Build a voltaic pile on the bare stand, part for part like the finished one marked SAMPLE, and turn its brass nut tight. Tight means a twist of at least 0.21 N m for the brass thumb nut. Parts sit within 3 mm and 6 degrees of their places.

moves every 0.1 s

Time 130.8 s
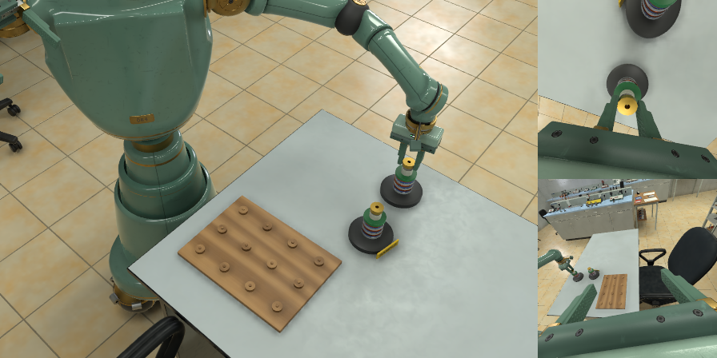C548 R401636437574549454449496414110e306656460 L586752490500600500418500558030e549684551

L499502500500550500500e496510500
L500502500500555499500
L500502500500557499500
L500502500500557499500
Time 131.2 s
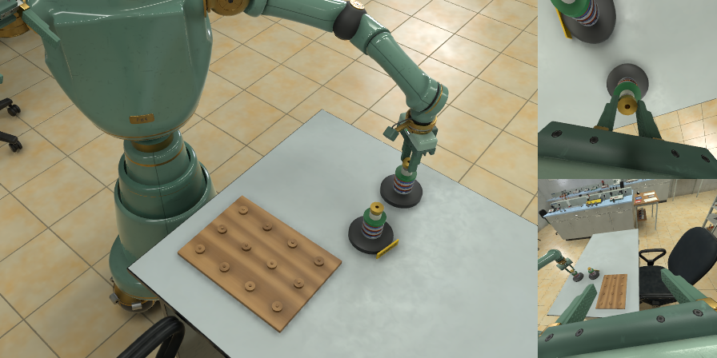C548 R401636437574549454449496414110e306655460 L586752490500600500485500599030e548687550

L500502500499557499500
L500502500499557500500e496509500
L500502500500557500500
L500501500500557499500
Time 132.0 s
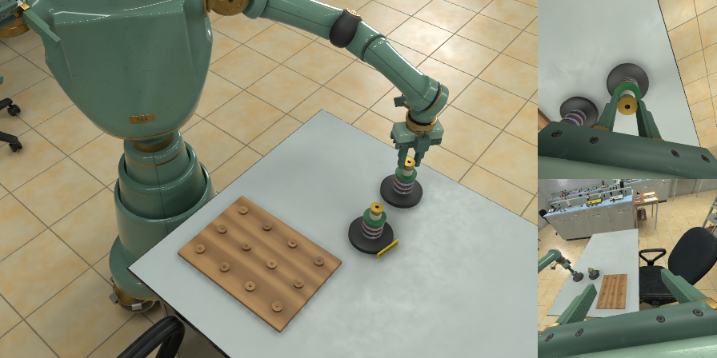C548 R401636437574549454449496414110e306655460 L586752490500600500600500506030e545692550

L500501500500557499500
L500501501500557499500
L500501500499556499500e496508500
L500501500499556499500
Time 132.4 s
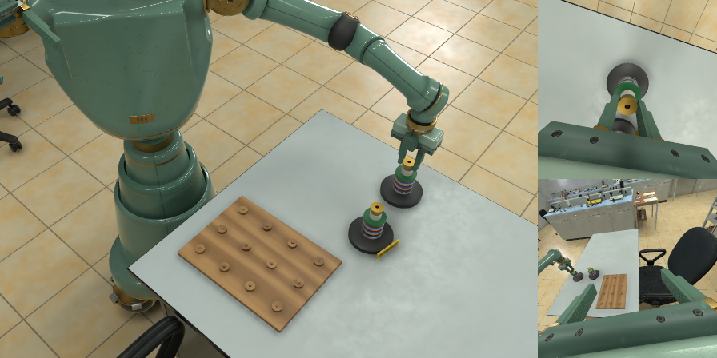C548 R401636437574549454449496414110e305655460 L586752490499600500572501430030e545694549

L500501500499557499500
L500501500499557499500
L500501500499557499500
L500501501499557498500e497507500
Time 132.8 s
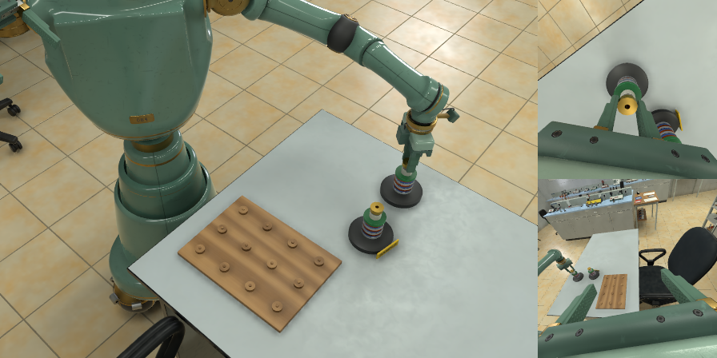C548 R401636437574549454449496414110e306655460 L586752490499600500497500400030e544695549

L500501501499557499500
L500501501499557499500
L500501501500555499500
L500501501500545499500
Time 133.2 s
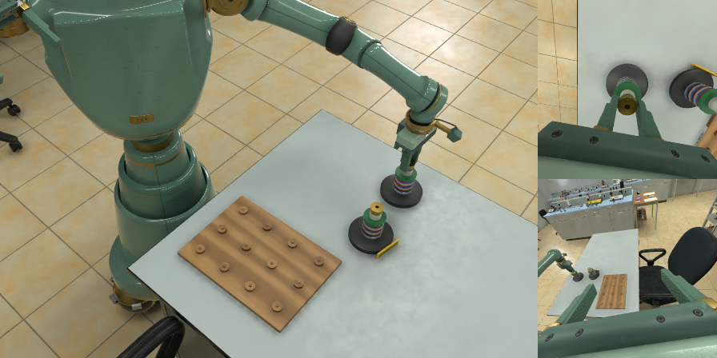C548 R401636437574549454449496414110e305655460 L586753490500600500425500434030e543697549

L500501501500533500514e498504499
L500501501500517500500
L500500500500506500500
hold
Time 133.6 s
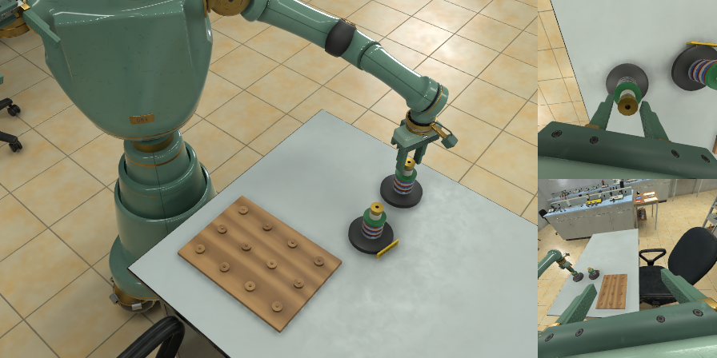C548 R401636437574549454449496414110e306656460 L586753490500600500412500452044e543698548

L500499500500498500500
L500499500500488500500
L500499500500476500500
L499500500500462500500
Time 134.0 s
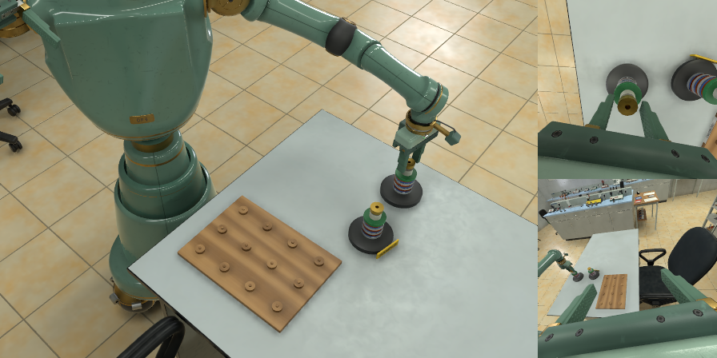C548 R401636437574549454449496414110e306655460 L586753490500600500427500432044e543697548

L499500500500451500500e500499501
L500499501500446500500
L500499501500445501500
L500500501500445501500
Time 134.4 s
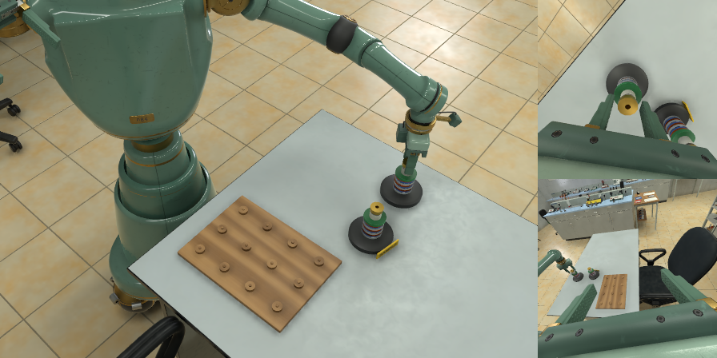C548 R401636437574549454449496414110e305655460 L586753490500600500498500400044e544696549

L500500500500445501500e501498501
L500500500500445500500
L500499500500445500500
L500499500500446501500
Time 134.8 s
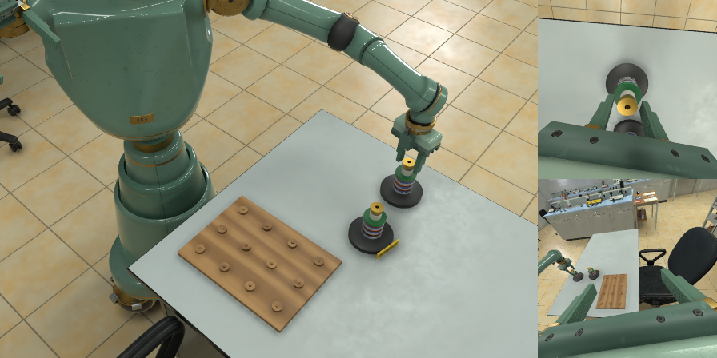C548 R401636437574549454449496414110e306656460 L586753490500600500571500430044e544694550

L500499501500445501500e501498500
L499500500500445501500
L499500500500445501500
L500500500500445501500
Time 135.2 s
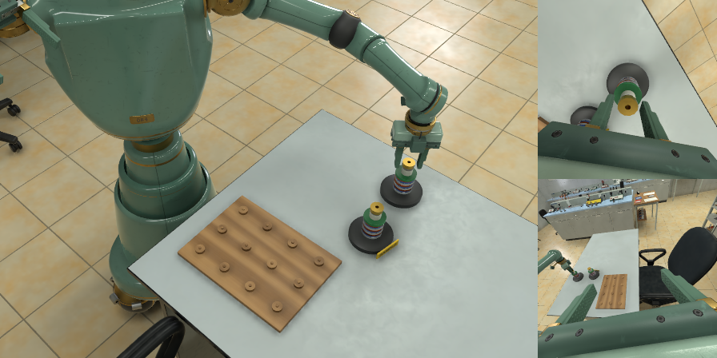C548 R401636437574549454449496414110e306656460 L585753490500600500600500504044e545693550

L500499501500445501500
L500499501500445501500e501497501
L500499500500445500500
L500500500500445500500
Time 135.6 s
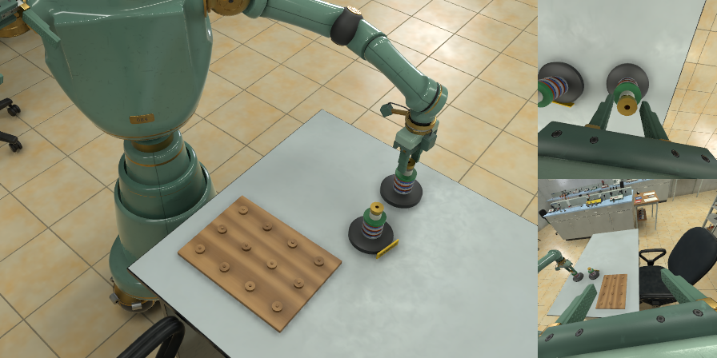C548 R401636437574549454449496414110e306655460 L586753490500600500565500576044e546691550

L500500500500445501500
L499500500500445501500
L500499500500445501500e501496501
L500499500500445501500
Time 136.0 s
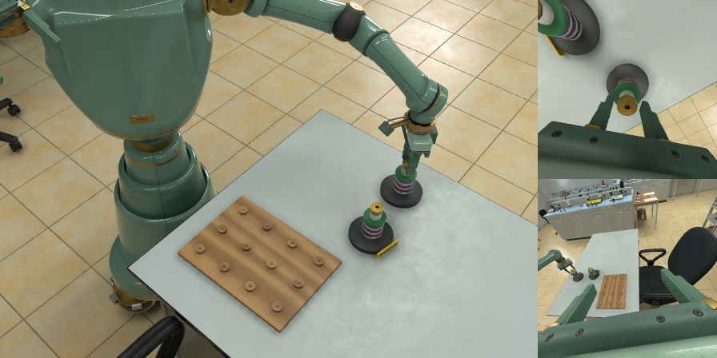C548 R401636437574549454449496414110e306655460 L586753490500600500490500599044e547688551

L500499500500445501500
L500499500500446500500
L500500501500447500500e502495501
L499500500500456500500
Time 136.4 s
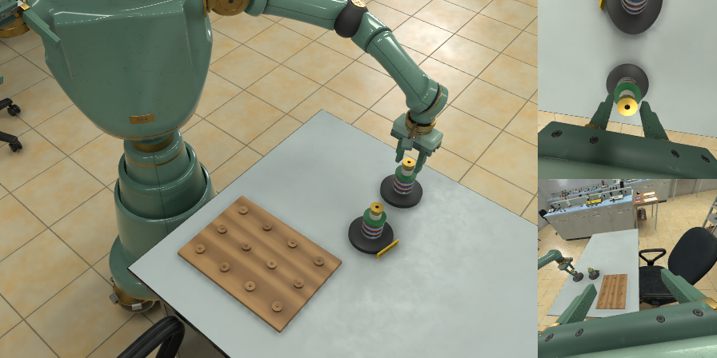C548 R401636437574549454449496414110e306655460 L586753490500600500422500563044e548685551

L499500500500469500500
L500499500499483500500
hold
hold
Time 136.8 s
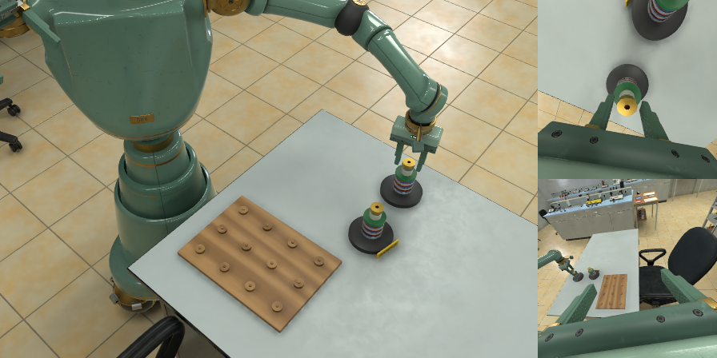C548 R401636437574549454449496414110e306655460 L586753490500600500410500545044e548684551

hold
L500499500500500500460
L500498500500500500460
L500498501500500500460
hold
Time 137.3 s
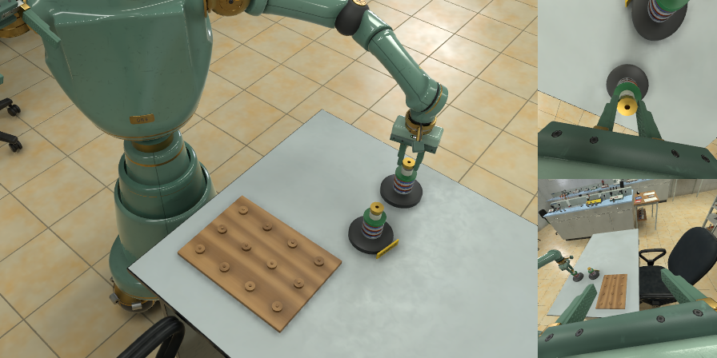C548 R401636437574549454449496414110e306656460 L586753490500600500410500544030e549684551

L500499501
L500500500500502500500
L500500500500512500500
L500500501500524500500
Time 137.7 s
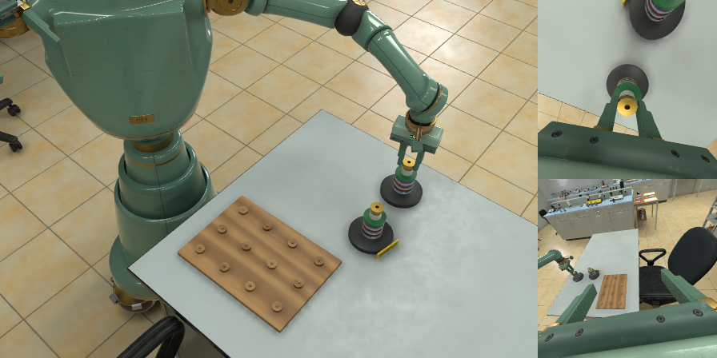C548 R401636437574549454449496414110e306655460 L586753490500600500414500551030e548684551

L500500501500538499500e498507500
L500500501500549499500
L500500500500554499500
L500500500500555499500
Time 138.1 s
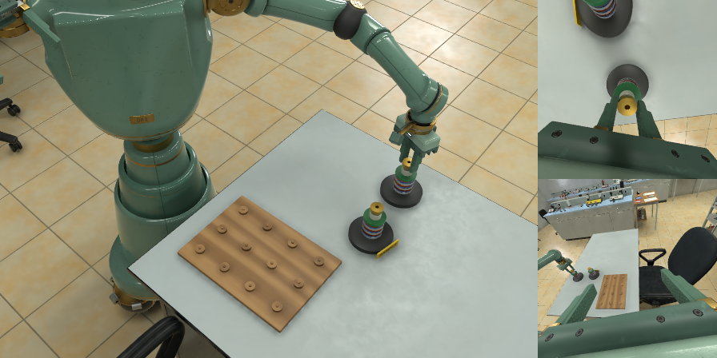C548 R401636437574549454449496414110e306655460 L586753490500600500464500593030e548687551

L500500500500555499500e497508499
L500500500500555499500
L500500500499555499500
L500500500499556499500
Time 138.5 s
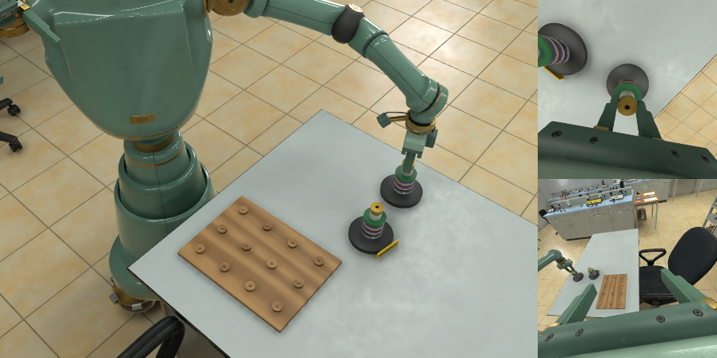C548 R401636437574549454449496414110e306656460 L586753490500600500543500590030e547689550

L500500500500555499500e497507499
L500499500500555499500
L500499500500556499500
L500499500500556499500
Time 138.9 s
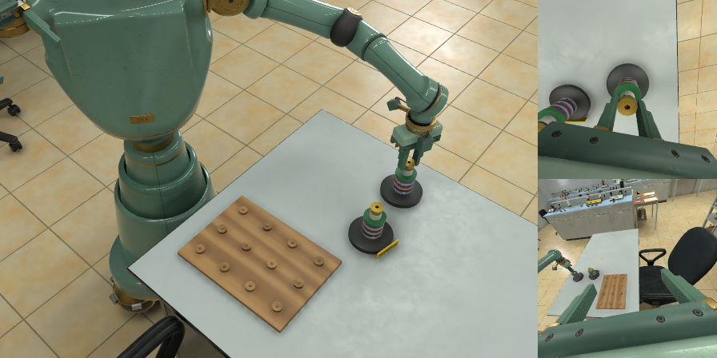C548 R401636437574549454449496414110e306655460 L586753490500600500596500530030e546692550

L500499500500555499500e497507499
L500499500499555499500
L500499500499555499500
L500499500499555498500
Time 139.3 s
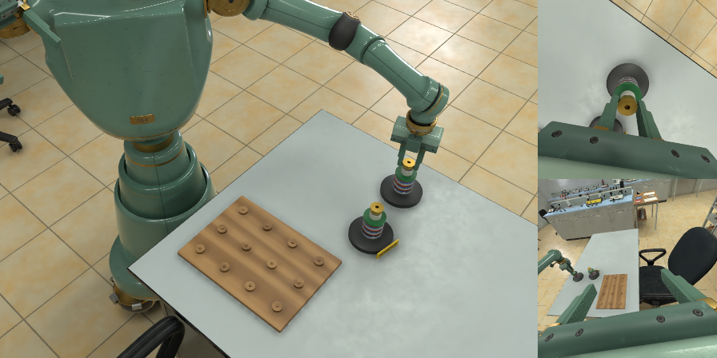C548 R401636437574549454449496414110e306656460 L586753490499600500587501451030e545694549

L500499500499555498500
L500499500499555499500e497506499
L500499500500556499500
L500499500499555499500
